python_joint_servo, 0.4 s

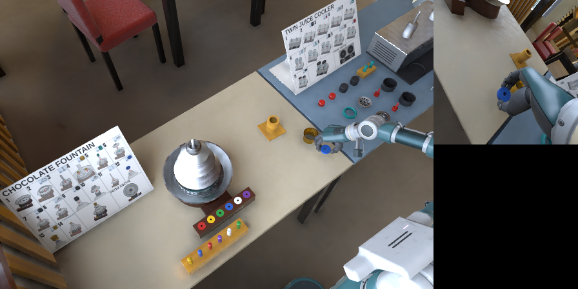R joints 93 88 -115 99 106 -34 -32, 465 -407 56, 0 -1 -100, 87 50 0, 32, tips 15 25 124, 24 70 125, 7 72 125, -10 43 56, -22 41 51. Torso joints 606. Base. Camera 161 302 1222, 43 -28 -86, -59 -81 -3
arm.servo_j([1.615, 1.542, -2.016, 1.724, 1.854, -0.586, -0.565])
arm.gripper.move(0.032)
arm.move_thumb(0.015, 0.025, 0.124)
arm.move_index(0.024, 0.070, 0.125)
arm.move_middle(0.007, 0.072, 0.125)
arm.move_ring(-0.010, 0.043, 0.056)
arm.move_little(-0.022, 0.041, 0.051)
torso.move(0.606)
base.move(0.000, 0.000, 0.000)

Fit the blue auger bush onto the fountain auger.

arm.servo_j([1.710, 1.494, -1.876, 1.853, 1.666, -0.779, -0.230])
arm.gripper.move(0.016)
arm.move_thumb(0.015, 0.030, 0.123)
arm.move_index(0.023, 0.067, 0.124)
arm.move_middle(0.007, 0.068, 0.124)
arm.move_little(-0.021, 0.041, 0.051)
